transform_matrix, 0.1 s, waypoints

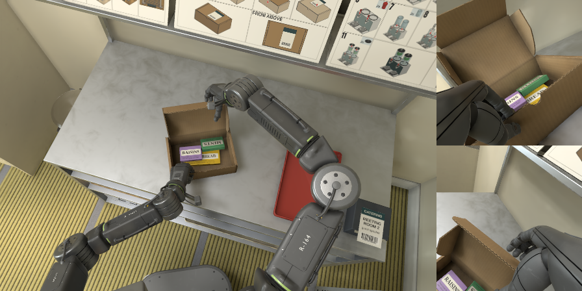R 619 -193 1012, -15 24 -96, 98 18 -11, 61, tips 13 2 105, 18 76 105, 3 76 106, -11 77 102, -23 78 91. L 499 -106 786, 22 -29 -93, -96 10 -25, 0, tips 13 -32 103, 18 -42 105, 4 -40 102, -10 -38 102, -23 -39 91. Base. Camera 158 -130 1829, 38 -7 -92, -14 -99 2
right matrix: -0.150 0.977 -0.150 0.619 0.954 0.183 0.239 -0.193 0.261 -0.107 -0.960 1.012; gripper: 0.061; thumb: 0.013 0.002 0.105; index: 0.018 0.076 0.105; middle: 0.003 0.076 0.106; ring: -0.011 0.077 0.102; little: -0.023 0.078 0.091
left matrix: -0.166 -0.962 0.216 0.499 -0.951 0.098 -0.294 -0.106 0.262 -0.254 -0.931 0.786; gripper: 0.000; thumb: 0.013 -0.032 0.103; index: 0.018 -0.042 0.105; middle: 0.004 -0.040 0.102; ring: -0.010 -0.038 0.102; little: -0.023 -0.039 0.091
base: 0.000 0.000 0.000

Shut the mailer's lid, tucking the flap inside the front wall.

right matrix: -0.220 0.970 0.106 0.672 0.940 0.181 0.287 -0.192 0.259 0.163 -0.952 1.009
left matrix: -0.170 -0.960 0.224 0.499 -0.950 0.099 -0.295 -0.106 0.261 -0.263 -0.929 0.786; thumb: 0.008 -0.043 0.099; index: 0.017 -0.035 0.102; middle: 0.004 -0.037 0.100; ring: -0.010 -0.037 0.101; little: -0.023 -0.039 0.092
